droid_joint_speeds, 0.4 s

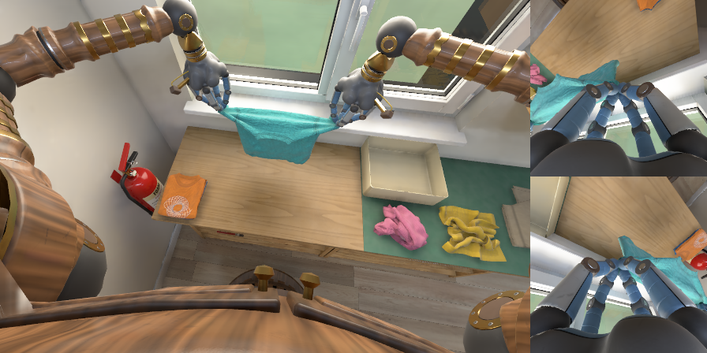R joints 46 86 -96 105 89 -77 -21, 673 -154 1274, 0 16 -99, 18 97 16, 5, tips 0 -12 180, 12 0 181, -1 12 181, -10 -3 179. L joints 56 84 -95 104 90 -80 -28, 674 262 1276, 0 -16 -99, -25 96 -16, 2, tips 0 11 180, 11 -3 180, 1 -11 181, -13 -1 180. Torso joints 654. Base. Camera 104 11 1879, 46 7 -88, 15 -99 0

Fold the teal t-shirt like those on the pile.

[0.00, 0.00, 0.00, 0.00, 0.00, 0.00, 0.00, 1.00, 0.000, 0.000, 0.000, 0.000, 0.000, 0.000, 0.000, 0.000, 0.000, 0.000, 0.000, 0.000, 0.00, 0.00, 0.00, 0.00, 0.00, 0.00, 0.00, 1.00, 0.000, 0.000, 0.000, 0.000, 0.000, 0.000, 0.000, 0.000, 0.000, 0.000, 0.000, 0.000, 0.000, 0.000, 0.000, 0.000]
